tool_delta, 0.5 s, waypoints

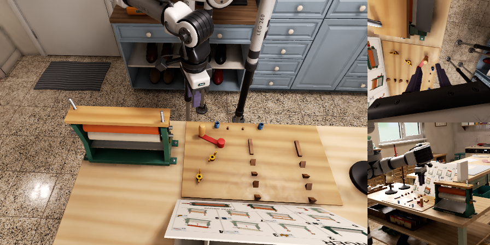R 17 509 470, -1 100 0, -30 0 95, 34. Base. Camera 707, -2 80 60, 100 2 0

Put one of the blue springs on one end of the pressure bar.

R407501640500500483500 B500500500
